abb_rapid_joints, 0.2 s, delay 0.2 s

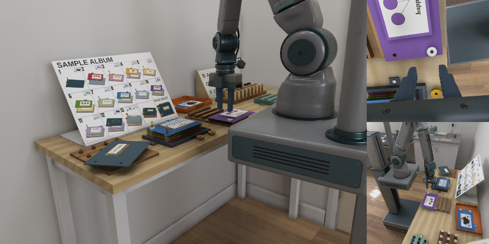R joints 0 22 -19 142 23 19 56, 357 -90 77, 0 1 -100, -100 9 0, 34. Torso joints 510. Base. Camera -169 797 338, 60 -74 -29, -78 -62 -4
MoveAbsJ [0.2,21.5,-18.7,141.9,22.8,19.1,55.7], vmax, fine, tool0;
g_MoveTo 33.7;
Set_torso [510.0];
Set_base [0.0,0.0,0.0];

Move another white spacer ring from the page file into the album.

MoveAbsJ [6.2,24.1,-15.4,142.8,25.2,15.4,50.3], vmax, fine, tool0;
